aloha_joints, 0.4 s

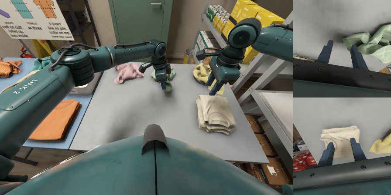R joints 89 53 -87 107 90 -92 -37, 447 -235 1003, 0 0 -100, 100 1 0, 40. L joints 81 0 -95 51 94 -68 -41, 564 -64 903, 5 -24 -97, 100 0 5, 44. Torso joints 428. Base. Head 3 51. Camera 105 4 1350, 63 3 -78, 5 -100 0
[1.421, -0.006, -1.664, 0.885, 1.639, -1.184, -0.711, 0.40, 1.555, 0.926, -1.525, 1.859, 1.574, -1.604, -0.651, 0.37, 0.428, 0.000, 0.000, 0.000, 0.052, 0.892]

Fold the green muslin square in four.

[1.346, -0.141, -1.641, 0.633, 1.639, -1.143, -0.840, 0.40, 1.555, 0.925, -1.526, 1.859, 1.574, -1.604, -0.651, 0.37, 0.428, 0.000, 0.000, 0.000, 0.052, 0.892]
